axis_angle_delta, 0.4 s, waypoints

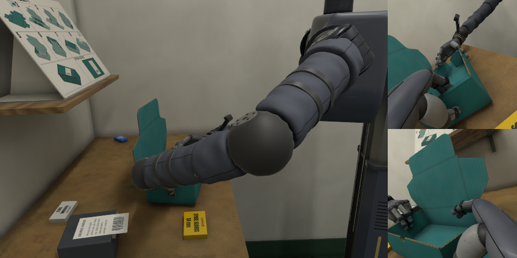R 478 -3 64, -5 92 -38, 91 20 37, 96, tips -3 -16 118, 21 97 125, 5 98 125, -12 123 114, -31 113 97. L 466 217 53, 6 -39 -92, -12 91 -40, 12, tips 14 -35 123, 23 -62 125, 5 -62 125, -10 -43 57, -22 -42 51. Base. Camera 174 928 487, 29 -91 -31, -96 -29 -4

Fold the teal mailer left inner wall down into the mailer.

right position: 0.0 0.0 -0.3; rotation: 0.06 0.99 -0.13 0.8; thumb: -0.2 0.2 0.0; index: 0.0 0.0 0.0; ring: -0.4 -0.5 0.3; little: 0.0 0.0 0.0
left position: 0.0 -0.1 -0.5; rotation: 0.86 -0.48 0.15 10.4; gripper: 0.0; thumb: 0.0 -0.9 -0.2; index: -0.1 0.8 -0.3; middle: 0.1 0.7 -0.4; ring: 0.0 0.0 -0.1; little: 0.0 0.0 -0.1
base: 0.0 0.0 0.0
